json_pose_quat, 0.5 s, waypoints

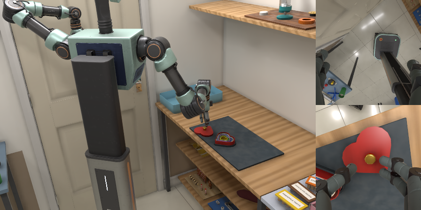R 390 -385 898, 1 0 -100, 89 46 0, 37, tips 0 -28 145, 12 26 147, -12 26 147. L 315 326 1324, 0 0 -100, 0 -100 0, 126, tips 0 75 145, 12 -74 147, -12 -74 147. Base. Camera -1311 -732 1852, 85 32 -43, 31 -95 -8
{"right": {"position": [0.390, -0.385, 0.898], "rotation": [0.003, 0.518, 0.855, -0.001], "gripper": 0.037, "thumb": [0.000, -0.028, 0.145], "index": [0.012, 0.026, 0.147], "middle": [-0.012, 0.026, 0.147]}, "left": {"position": [0.315, 0.326, 1.324], "rotation": [0.000, 1.000, 0.000, -0.001], "gripper": 0.126, "thumb": [0.000, 0.075, 0.145], "index": [0.012, -0.074, 0.147], "middle": [-0.012, -0.074, 0.147]}, "base": [0.000, 0.000, 0.000]}

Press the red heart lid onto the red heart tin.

{"right": {"position": [0.392, -0.384, 0.857], "rotation": [0.004, 0.518, 0.856, 0.000], "gripper": 0.040, "thumb": [0.000, -0.029, 0.146], "index": [0.012, 0.028, 0.147], "middle": [-0.012, 0.028, 0.147]}, "left": {"position": [0.314, 0.326, 1.324]}}
